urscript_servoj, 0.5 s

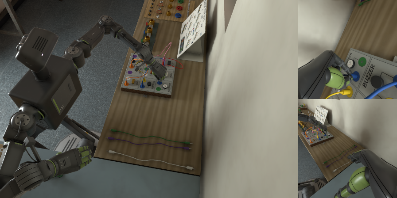R joints 71 74 -24 106 -52 97 -163, 320 -281 378, -31 39 -87, 77 64 1, 96, tips 15 -12 123, 21 106 124, 4 106 125, -13 107 122, -28 104 102. L joints 85 88 -98 107 68 -40 5, 459 444 77, 10 21 -97, -94 34 -2, 0, tips 14 -37 123, 17 -51 124, 6 -45 63, -10 -42 56, -22 -41 51. Torso joints 400. Base. Camera 698 -531 1247, -18 56 -81, 94 33 2
servoj([1.2330, 1.2985, -0.4191, 1.8580, -0.9114, 1.6895, -2.8429]) # right
rq_move(0) # right
set_thumb([0.015, -0.012, 0.123]) # right
set_index([0.021, 0.106, 0.124]) # right
set_middle([0.004, 0.106, 0.125]) # right
set_ring([-0.013, 0.107, 0.122]) # right
set_little([-0.028, 0.104, 0.102]) # right
servoj([1.4854, 1.5279, -1.7189, 1.8750, 1.1953, -0.6896, 0.0954]) # left
rq_move(255) # left
set_thumb([0.014, -0.037, 0.123]) # left
set_index([0.017, -0.051, 0.124]) # left
set_middle([0.006, -0.045, 0.063]) # left
set_ring([-0.010, -0.042, 0.056]) # left
set_little([-0.022, -0.041, 0.051]) # left
set_torso([0.400])
set_base([0.000, 0.000, 0.0000])

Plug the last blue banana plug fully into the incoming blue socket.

servoj([1.2328, 1.2996, -0.4181, 1.8565, -0.9099, 1.6902, -2.8444]) # right
servoj([1.4942, 1.5395, -1.7017, 1.8853, 1.2257, -0.7327, 0.0734]) # left
rq_move(218) # left
set_thumb([0.015, -0.026, 0.124]) # left
set_index([0.015, -0.068, 0.125]) # left
set_middle([0.006, -0.044, 0.073]) # left
set_ring([-0.010, -0.041, 0.062]) # left
set_little([-0.022, -0.040, 0.056]) # left
set_base([0.000, 0.000, -0.0002])
